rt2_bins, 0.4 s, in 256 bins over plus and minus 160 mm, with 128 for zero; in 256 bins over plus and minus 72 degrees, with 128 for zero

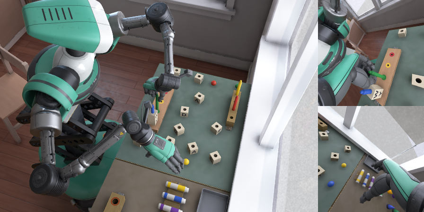R 562 -267 175, 0 0 -100, 100 0 0, 96, tips 15 -12 123, 21 106 124, 4 106 125, -13 107 122, -28 104 102. L 434 42 125, 0 0 -100, 77 -63 0, 22, tips 15 -27 124, 24 -64 125, 6 -65 125, -10 -41 59, -22 -40 53. Base. Camera 708 -805 1157, -19 60 -78, 95 31 1

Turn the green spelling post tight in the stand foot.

0 128 128 128 128 128 128 0 128 128 128 128 128 128 128 128 128 128 128 128 128 128 128 128 128 128 128 128 168 195 128 127 128 128 128 128 128 128 128 128 128 131 128 128 130 128 128 128
